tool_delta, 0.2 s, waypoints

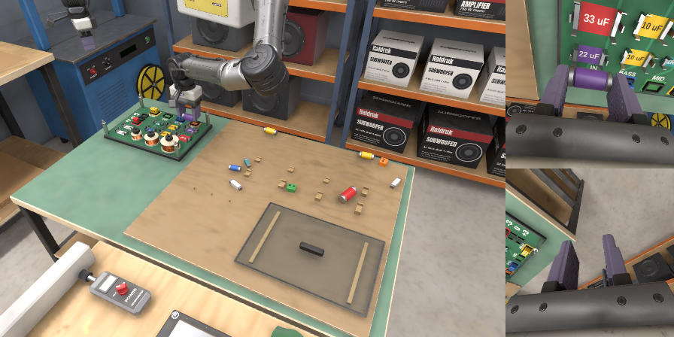R -620 516 1303, 0 100 -1, -52 1 86, 32. L -224 655 1043, -1 100 0, -91 0 41, 49. Base. Camera 744, 0 66 75, 100 0 0

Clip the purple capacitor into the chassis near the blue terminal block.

R500500500 L500497508493500501490 B500500500
